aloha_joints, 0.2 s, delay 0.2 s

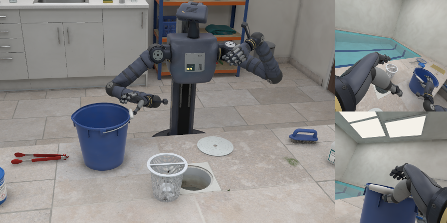R joints 8 54 -31 124 -60 -96 101, 495 -434 282, 72 -64 -28, 0 -41 91, 64, tips 15 7 124, 21 86 126, 4 86 125, -12 86 122, -27 88 109. L joints 72 37 -29 113 -101 69 -111, 503 50 531, -3 -85 -53, -96 18 -24, 96, tips 15 12 123, 21 -106 124, 4 -106 125, -13 -107 122, -28 -104 102. Torso joints 469. Camera 2208 -598 1140, -87 18 -45, 19 98 3
[1.261, 0.642, -0.501, 1.972, -1.757, 1.213, -1.938, 1.00, 0.015, 0.012, 0.123, 0.021, -0.106, 0.124, 0.004, -0.106, 0.125, -0.013, -0.107, 0.122, -0.028, -0.104, 0.102, 0.148, 0.950, -0.546, 2.172, -1.040, -1.677, 1.755, 0.66, 0.015, 0.007, 0.124, 0.021, 0.086, 0.126, 0.004, 0.086, 0.125, -0.012, 0.086, 0.122, -0.027, 0.088, 0.109, 0.469]

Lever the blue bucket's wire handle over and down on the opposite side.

[1.264, 0.641, -0.501, 1.971, -1.757, 1.214, -1.937, 1.00, 0.015, 0.012, 0.123, 0.021, -0.106, 0.124, 0.004, -0.106, 0.125, -0.013, -0.107, 0.122, -0.028, -0.104, 0.102, 0.208, 1.002, -0.416, 2.278, -0.813, -1.694, 1.668, 0.64, 0.015, 0.009, 0.124, 0.021, 0.086, 0.126, 0.004, 0.086, 0.125, -0.012, 0.086, 0.122, -0.027, 0.088, 0.109, 0.468]
